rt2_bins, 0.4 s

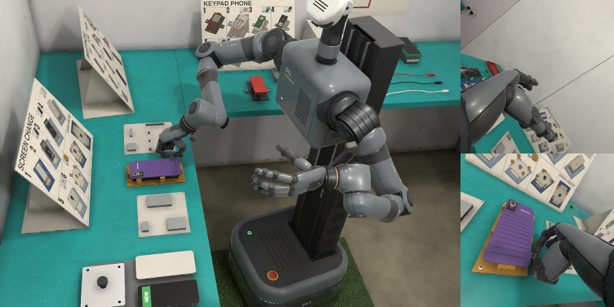R 504 -132 25, -1 7 -100, 84 -55 -5, 0, tips 17 33 108, 25 56 109, 6 44 68, -13 41 61. L 392 318 380, 60 -79 10, -80 -60 -1, 96, tips 17 13 122, 29 -106 124, 6 -107 125, -18 -107 121. Base. Camera 855 1019 1164, -33 -66 -68, -92 39 7

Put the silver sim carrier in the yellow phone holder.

0 128 131 128 128 129 128 255 128 128 128 128 128 128 128 128 128 128 128 128 128 128 128 128 128 128 0 128 128 128 128 128 128 128 128 128 128 128 128 128 128 128
